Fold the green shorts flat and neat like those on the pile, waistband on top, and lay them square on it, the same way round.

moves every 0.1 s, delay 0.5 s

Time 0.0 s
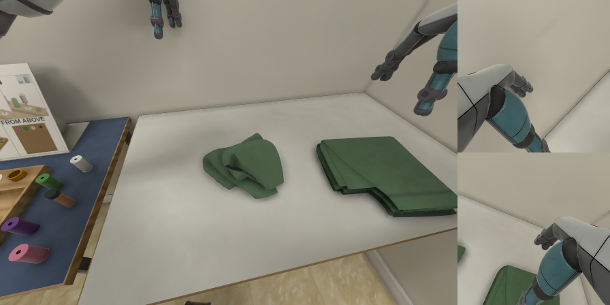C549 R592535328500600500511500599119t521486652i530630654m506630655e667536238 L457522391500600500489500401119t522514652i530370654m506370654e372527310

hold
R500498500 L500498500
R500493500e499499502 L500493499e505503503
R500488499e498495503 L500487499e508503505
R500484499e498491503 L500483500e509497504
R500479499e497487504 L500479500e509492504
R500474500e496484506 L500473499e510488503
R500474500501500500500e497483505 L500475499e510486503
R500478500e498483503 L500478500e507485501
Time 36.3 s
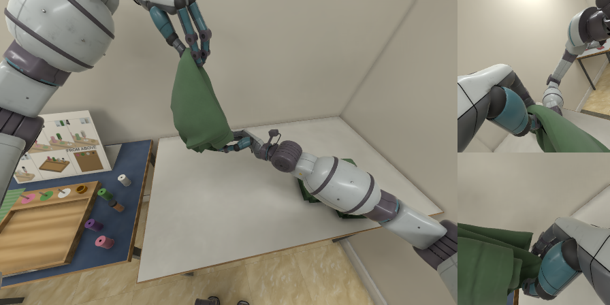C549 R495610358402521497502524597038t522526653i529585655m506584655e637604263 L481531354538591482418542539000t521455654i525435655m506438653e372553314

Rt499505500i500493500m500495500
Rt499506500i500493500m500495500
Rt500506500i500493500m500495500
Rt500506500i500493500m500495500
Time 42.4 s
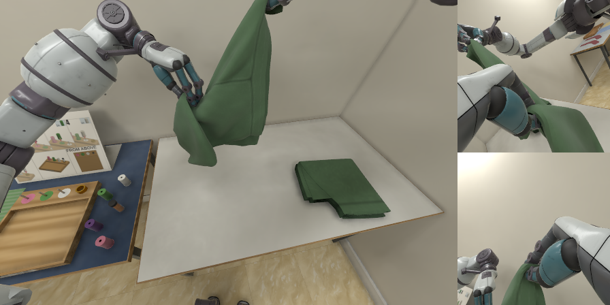C549 R522502354421557522475437574000t521545654i533562655m505560653e659536266 L473558352539590482419543539000t521455654i525436655m505437654e363565302

Lt501495497i503500499m500488501
Lt500526501i503468503m500467503
Lt502532501i502459501m500462502
Lt501540499i503465499m501470499
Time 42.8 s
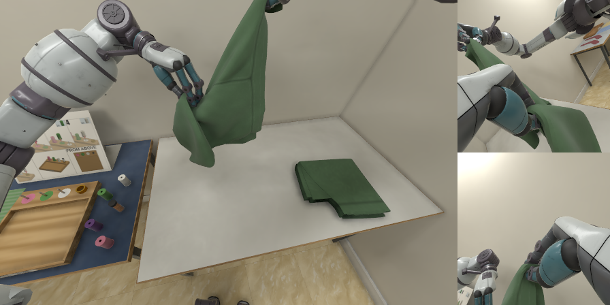C549 R522502354421557522475437574000t521545654i533562655m505560653e659536266 L473559352539590482419543539000t521455654i525436655m505437654e363565302

L500500500t500523498i503483497m501483498
Lt499510499i502491498m500490499
Lm500495500
hold
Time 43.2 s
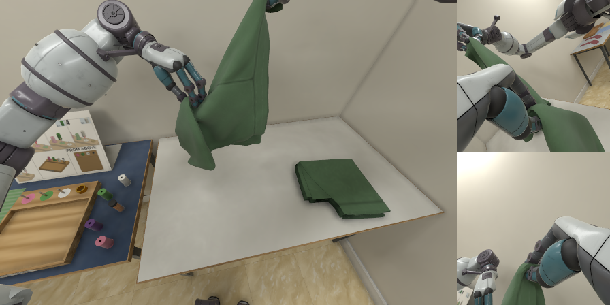C549 R522502354421557522475437574000t521545654i533562655m505560653e659536266 L473559352538591482419543539045t521474655i527409658m505408656e363565302

hold
hold
hold
hold
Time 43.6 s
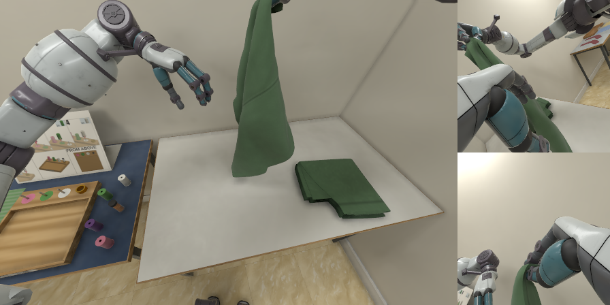C549 R522502354421557522475437574000t521545654i533562655m505560653e659536266 L473559352538591482418542539085t521495653i530390655m506389655e363565302

Le506511502
Le513522504
Le516527505
Le517526505
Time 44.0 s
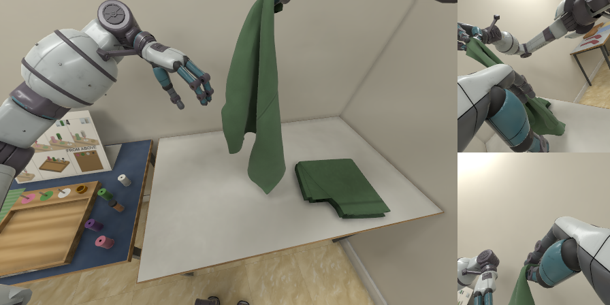C549 R522502354421557522475437574000t521545654i533562655m505560653e659536266 L473559352538591482418542539085t521495653i530389654m506389655e363565302

Le519526506
Le521525506
Le523525506
Le524525506
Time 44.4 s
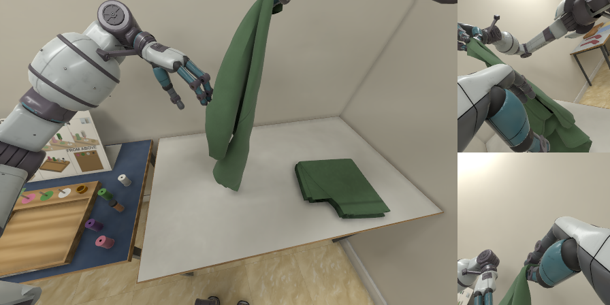C549 R522502354421557522475437574000t521545654i533562655m505560653e659536266 L473559352538591482418542539085t521495653i530389654m506389655e367572303

Le526524506
R500499500 L499499500e520516505
R500497499 L497495500e508503504
R500494499 L492491500499500500500
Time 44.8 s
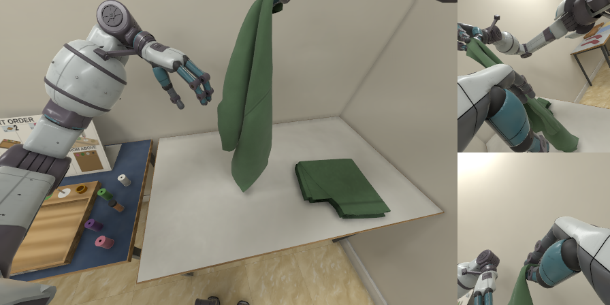C549 R522502354421557522475437574000t521545654i533562655m505560653e659536266 L473559352539590482419543539085t521495653i530389654m506389655e376584305

R500491499 L487486501499499500500
R500490500 L485488501498495499500
R500490500 L485494501496491497500
R500490500 L485498501494490496500
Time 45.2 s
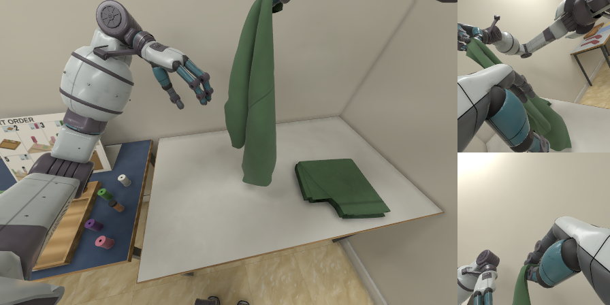C549 R522501354421557522475437574000t521545654i533562655m505560653e659535266 L473558352539591482418543539085t521495653i530389654m506389655e383591307

R499490500 L485499501494490496500
R499490500 L486499501495489496500
R499491500 L486500500495489496500
R499491500e499492501 L487499499494489496500
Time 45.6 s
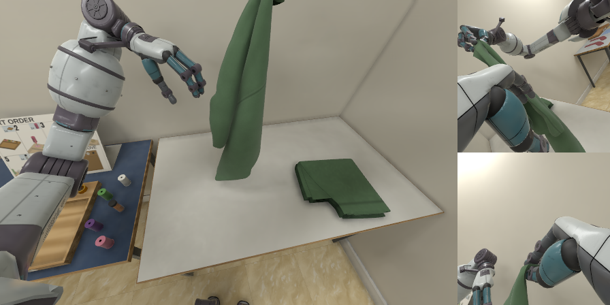C549 R522498354421557522475437574000t521545654i533562655m505560653e659534267 L467553353542589482417546532085t521495653i530389654m506389655e379590304

R500491500e499493501 L487499500494489496500e489510480
R500491500500501500500 L487499500495489495500e493513482
R499493501 L488501500495489496500e491512480
R499492501 L488499500495489496500e488507479
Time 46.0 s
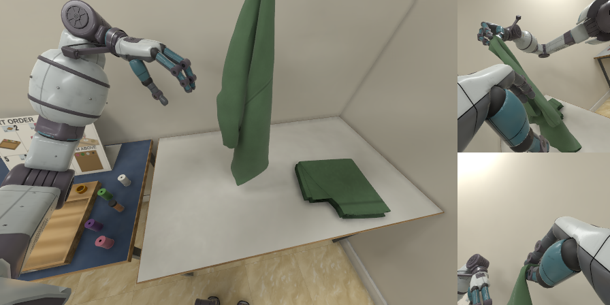C549 R522493354421557522475437574000t521545654i533562655m505560653e658533269 L461553353550585482416553514085t521495653i530389654m506389655e372592296

R499492500 L488499499495489496500
R499493500 L489501498494490496500
R499493500 L490500498494490496500
R499494501 L491500499495489495500
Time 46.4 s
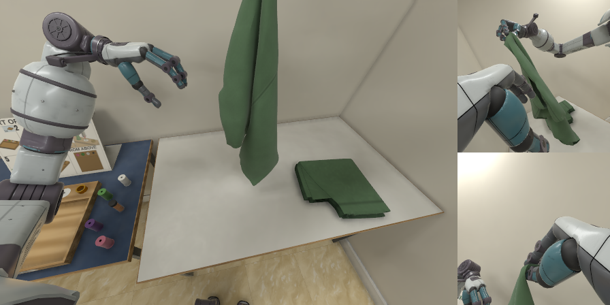C549 R522490355421557523476437574000t521545654i533562655m505560653e657530270 L456552353558580484419558495085t521495653i530389654m506389655e368597287

R498494501 L491500499495489496500
R498493501 L491500498495489496500
R498494501 L491500498495489496500
R498495501 L492501497495489496500
